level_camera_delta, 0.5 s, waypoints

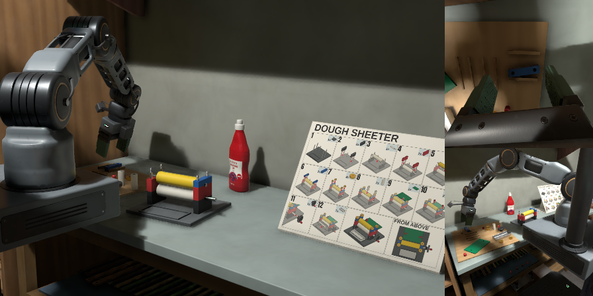R -334 409 1814, -28 94 18, 56 0 83, 77. Base. Camera 483, 0 22 98, 100 0 0

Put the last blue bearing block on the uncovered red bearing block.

R492513513501500501500 B500500500
